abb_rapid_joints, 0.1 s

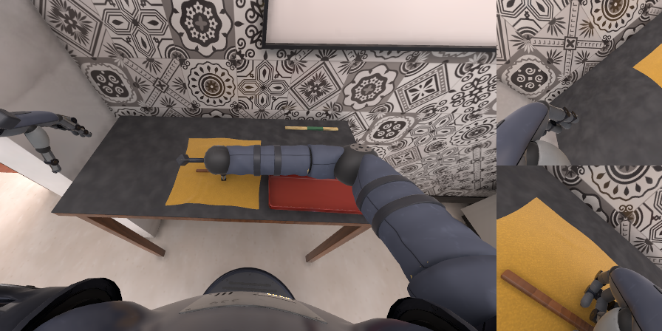R joints 69 3 -93 92 32 -87 91, 497 107 5, 0 0 -100, 100 3 0, 17, tips 17 25 106, 17 69 108, 6 43 74, -10 41 66, -22 40 59. L joints -4 60 40 121 69 -97 10, 406 466 203, 0 0 -100, -100 0 0, 96, tips 15 12 123, 21 -106 124, 4 -106 125, -13 -107 122, -28 -104 102. Torso joints 642. Base. Head 3 53. Camera 124 4 545, 60 3 -80, 5 -100 0
T_ROB_R: MoveAbsJ [68.8,2.8,-92.6,92.4,31.5,-87.2,90.6], vmax, fine, tool0;
T_ROB_R: g_MoveTo 16.6;
T_ROB_R: Set_thumb [16.7,24.7,106.3];
T_ROB_R: Set_index [17.0,69.3,107.8];
T_ROB_R: Set_middle [6.1,43.3,74.4];
T_ROB_R: Set_ring [-9.8,40.6,65.8];
T_ROB_R: Set_little [-21.9,39.7,58.8];
T_ROB_L: MoveAbsJ [-4.0,60.4,39.7,121.1,68.6,-96.9,10.4], vmax, fine, tool0;
T_ROB_L: g_MoveTo 96.0;
T_ROB_L: Set_thumb [15.0,12.0,123.1];
T_ROB_L: Set_index [21.1,-105.7,124.2];
T_ROB_L: Set_middle [4.0,-106.2,125.3];
T_ROB_L: Set_ring [-12.6,-106.9,121.5];
T_ROB_L: Set_little [-28.1,-104.4,102.2];
Set_torso [641.8];
Set_base [0.0,0.0,0.0];
Set_head [3.0,53.3];

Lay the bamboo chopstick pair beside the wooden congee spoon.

T_ROB_R: MoveAbsJ [71.0,3.6,-91.7,94.2,33.9,-88.5,90.2], vmax, fine, tool0;
T_ROB_R: g_MoveTo 16.9;
T_ROB_R: Set_thumb [16.6,24.2,106.3];
T_ROB_R: Set_index [16.9,69.9,107.8];
T_ROB_R: Set_middle [6.1,43.3,74.5];
T_ROB_R: Set_ring [-9.8,40.1,65.9];
T_ROB_R: Set_little [-20.8,39.1,59.5];
T_ROB_L: MoveAbsJ [-4.1,60.3,39.7,121.2,68.5,-96.8,10.4], vmax, fine, tool0;
Set_torso [642.8];
